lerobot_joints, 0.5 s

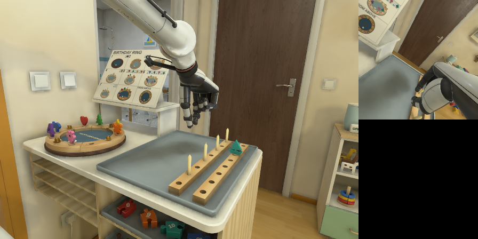R joints 11 9 104 5 32 -25, 691 -68 148, 6 0 -100, 100 -5 6, 5, tips 21 48 176, 22 86 178, 9 62 105, -14 57 94, -30 55 85. Torso joints 387. Base. Camera 53 -385 326, 84 49 -24, 51 -86 4
{"j1.pos": 11.1, "j2.pos": 9.1, "j3.pos": 103.5, "j4.pos": 4.8, "j5.pos": 32.0, "j6.pos": -25.3, "grip.pos": 4, "thumb_x.pos": 21.3, "thumb_y.pos": 47.9, "thumb_z.pos": 176.3, "index_x.pos": 22.3, "index_y.pos": 85.8, "index_z.pos": 178.3, "middle_x.pos": 9.1, "middle_y.pos": 62.3, "middle_z.pos": 104.9, "ring_x.pos": -14.0, "ring_y.pos": 57.3, "ring_z.pos": 93.8, "little_x.pos": -30.0, "little_y.pos": 55.3, "little_z.pos": 84.7, "t1.pos": 387.0, "forward.pos": 0.0, "left.pos": 0.0, "turn_left.pos": 0.0}

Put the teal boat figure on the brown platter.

{"j1.pos": 20.0, "j2.pos": 22.2, "j3.pos": 86.8, "j4.pos": 11.4, "j5.pos": 38.3, "j6.pos": -40.4, "grip.pos": 4, "thumb_x.pos": 21.2, "thumb_y.pos": 47.8, "thumb_z.pos": 176.2, "index_x.pos": 22.2, "index_y.pos": 85.7, "index_z.pos": 178.3, "middle_x.pos": 9.1, "middle_y.pos": 62.4, "middle_z.pos": 105.1, "ring_x.pos": -14.1, "ring_y.pos": 57.4, "ring_z.pos": 93.3, "little_x.pos": -30.5, "little_y.pos": 56.2, "little_z.pos": 83.8, "t1.pos": 387.0, "forward.pos": 0.1, "left.pos": 0.1, "turn_left.pos": 0.0}
